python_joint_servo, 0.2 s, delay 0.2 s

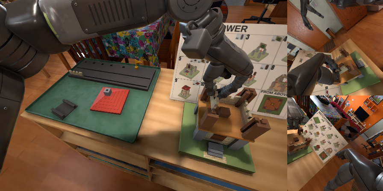R joints 150 81 -77 100 -79 104 -169, 429 -431 307, 0 0 -100, 98 22 0, 96, tips 15 -12 123, 21 106 124, 4 106 125, -13 107 122, -28 104 102. L joints 132 14 -90 89 122 -58 -21, 483 -115 190, 5 -3 -100, 6 100 -3, 1, tips 15 -38 124, 24 -53 125, 7 -55 125, -10 -39 58, -22 -41 51. Torso joints 88. Base. Camera 250 14 420, 65 16 -74, 17 -98 -6
right.servo_j([2.617, 1.417, -1.351, 1.744, -1.379, 1.811, -2.950])
right.gripper.move(0.096)
right.move_thumb(0.015, -0.012, 0.123)
right.move_index(0.021, 0.106, 0.124)
right.move_middle(0.004, 0.106, 0.125)
right.move_ring(-0.013, 0.107, 0.122)
right.move_little(-0.028, 0.104, 0.102)
left.servo_j([2.306, 0.246, -1.568, 1.549, 2.132, -1.018, -0.362])
left.gripper.move(0.001)
left.move_thumb(0.015, -0.038, 0.124)
left.move_index(0.024, -0.053, 0.125)
left.move_middle(0.007, -0.055, 0.125)
left.move_ring(-0.010, -0.039, 0.058)
left.move_little(-0.022, -0.041, 0.051)
torso.move(0.088)
base.move(0.000, 0.000, 0.000)

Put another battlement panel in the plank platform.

left.servo_j([2.275, 0.252, -1.584, 1.577, 2.099, -0.986, -0.355])
left.gripper.move(0.000)
left.move_thumb(0.017, -0.055, 0.117)
left.move_index(0.022, -0.043, 0.121)
left.move_middle(0.006, -0.047, 0.121)
left.move_ring(-0.010, -0.040, 0.057)
left.move_little(-0.021, -0.041, 0.051)
